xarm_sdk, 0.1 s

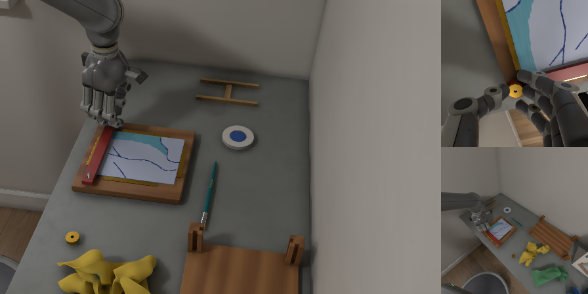R 561 133 64, 0 0 -100, -69 -73 0, 21, tips 0 -20 175, 30 13 176, 0 24 179, -30 14 176. Base. Camera 474 -864 905, 26 67 -69, 95 -30 6
arm.set_servo_cartesian([561.1, 133.2, 64.4, -179.9, -0.1, -43.4])
arm.set_gripper_position(117)
arm.move_thumb(0.0, -20.4, 175.4)
arm.move_index(30.3, 12.8, 176.3)
arm.move_middle(0.0, 23.8, 179.0)
arm.move_ring(-30.3, 13.5, 176.0)
base.move(0.0, 0.0, 0.0)

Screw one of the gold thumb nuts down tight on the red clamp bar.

arm.set_servo_cartesian([560.4, 132.1, 63.3, -179.9, -0.1, -71.9])
arm.set_gripper_position(33)
arm.move_thumb(0.0, -11.7, 172.2)
arm.move_index(30.3, 12.9, 176.3)
arm.move_middle(0.0, 11.1, 174.7)
arm.move_ring(-30.3, 13.4, 176.1)
base.move(-0.1, 0.0, 0.0)
